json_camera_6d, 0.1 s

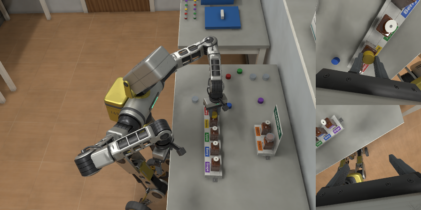R 29 222 1310, 8 64 76, -38 73 -57, 110. L 299 46 1704, 8 64 76, -97 24 -10, 31. Base. Camera 1469, -8 -64 -76
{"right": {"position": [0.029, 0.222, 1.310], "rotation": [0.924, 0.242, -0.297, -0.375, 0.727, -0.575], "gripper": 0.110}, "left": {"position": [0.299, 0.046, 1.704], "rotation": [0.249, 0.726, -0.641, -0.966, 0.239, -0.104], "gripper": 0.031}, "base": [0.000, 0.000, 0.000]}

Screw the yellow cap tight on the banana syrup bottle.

{"right": {"position": [0.029, 0.222, 1.310], "rotation": [0.924, 0.242, -0.297, -0.375, 0.727, -0.575], "gripper": 0.110}, "left": {"position": [0.299, 0.046, 1.704], "rotation": [0.248, 0.727, -0.641, -0.966, 0.239, -0.104], "gripper": 0.046}, "base": [0.000, 0.000, 0.000]}
